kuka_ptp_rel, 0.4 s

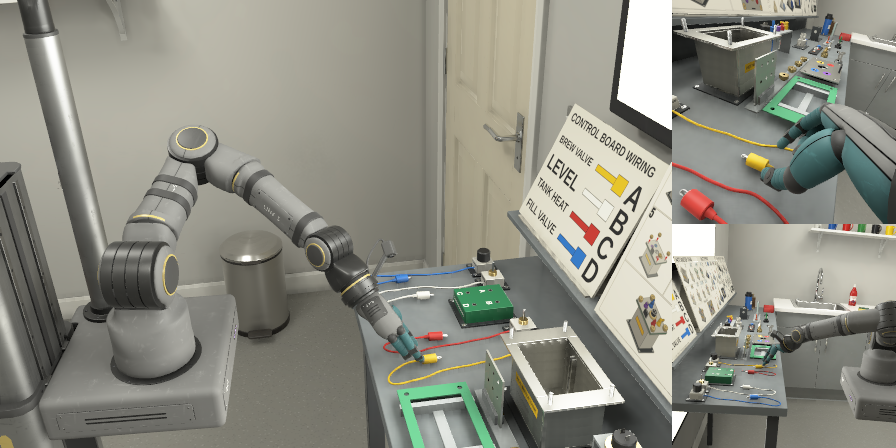R joints 100 -64 99 131 70 18 55, 489 -47 32, 57 6 -82, 10 -100 0, 16, tips 12 19 104, 13 60 105, 5 37 62. Torso joints 570. Base. Camera 355 -951 718, 2 90 -45, 100 -5 -6

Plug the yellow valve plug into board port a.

PTP_REL {A1 3.52, A2 -1.15, A3 3.70, A4 -2.99, A5 1.32, A6 -1.06, A7 0.40}
